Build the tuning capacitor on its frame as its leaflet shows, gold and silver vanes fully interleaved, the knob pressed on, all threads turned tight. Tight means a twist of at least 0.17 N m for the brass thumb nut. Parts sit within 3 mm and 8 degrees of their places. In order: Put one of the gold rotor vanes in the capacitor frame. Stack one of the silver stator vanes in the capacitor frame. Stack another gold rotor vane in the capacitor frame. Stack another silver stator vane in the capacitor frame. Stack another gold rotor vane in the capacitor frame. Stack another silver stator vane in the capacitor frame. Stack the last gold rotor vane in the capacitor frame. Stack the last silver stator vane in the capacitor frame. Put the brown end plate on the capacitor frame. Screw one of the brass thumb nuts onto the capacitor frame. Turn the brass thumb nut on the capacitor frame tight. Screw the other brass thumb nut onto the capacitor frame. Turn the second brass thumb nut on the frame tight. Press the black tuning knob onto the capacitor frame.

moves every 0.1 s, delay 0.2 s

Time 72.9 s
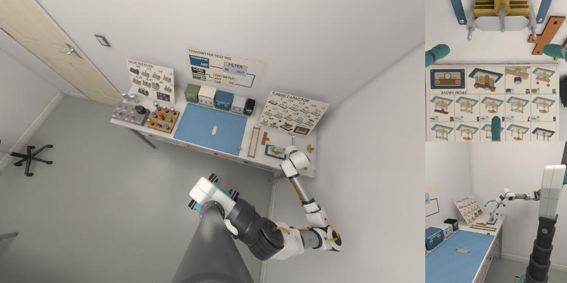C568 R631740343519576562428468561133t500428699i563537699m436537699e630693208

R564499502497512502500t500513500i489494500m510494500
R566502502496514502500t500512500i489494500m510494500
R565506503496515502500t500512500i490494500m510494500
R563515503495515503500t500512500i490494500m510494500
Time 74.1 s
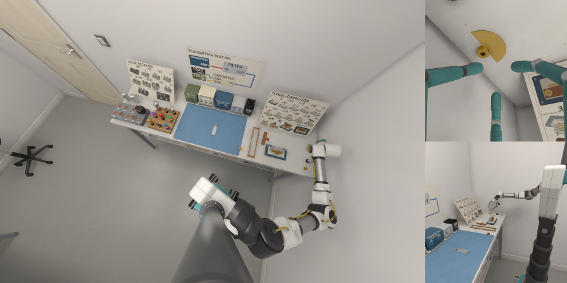C568 R696759344534586538469471591042t500474699i523514699m476514699e628693236

R501504500500502499500t500500501i499499500m502499500
Rt500502499i496498499m504498499
Rt500498500i501501500m499500500
hold
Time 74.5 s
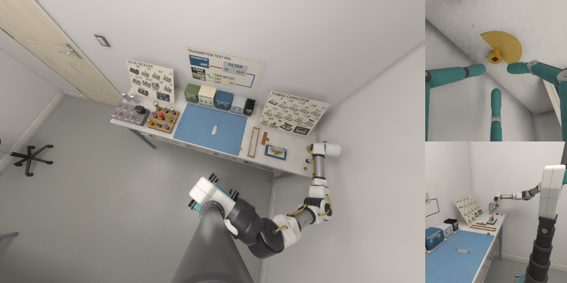C568 R700764344535586536474472592036t500476700i521512699m479512699e626694239

Ri502501501
hold
hold
R498497499
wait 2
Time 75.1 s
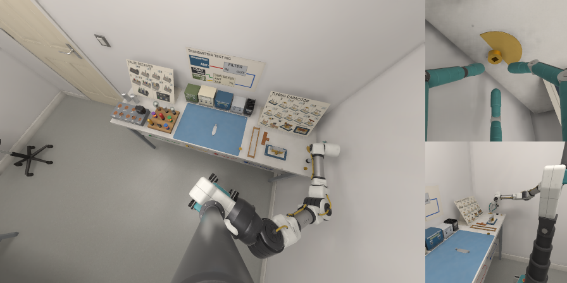C568 R699764344535586536474472592038t500475699i522513700m478512699e626694239

hold
R499506500
R500512500499500500500
R499516500
R499513500
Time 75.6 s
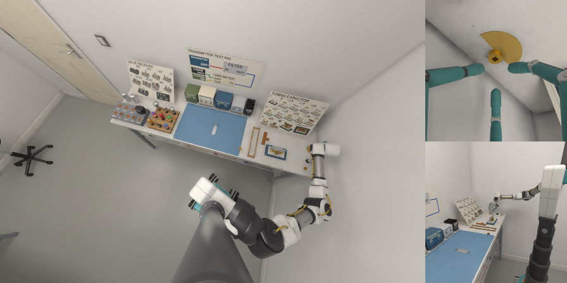C568 R700765344535586536474472592038t500475699i522513700m478512699e626694240

hold
R498502500500501500500
hold
hold
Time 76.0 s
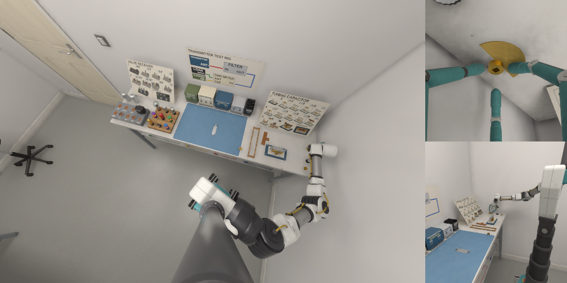C568 R700769344535587535474473593038t500475699i522513699m478512699e625695241

hold
Rt500505500i496497500m504498500
Rt500510500i491494500m509495500
Rt500510500i491495500m509495500
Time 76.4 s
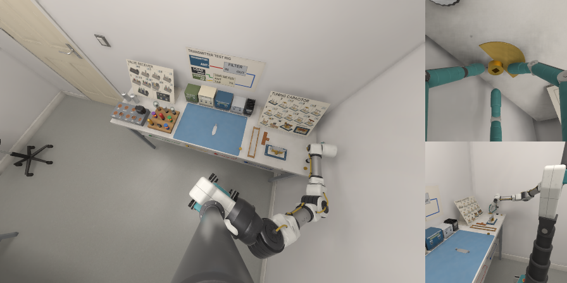C568 R700770345535587535475473593035t500476699i520512699m479512699e625695242

Rt500502499i497498499m503498499
Rt500504498i494494497m504498498
hold
R498492499i496495499m502499500
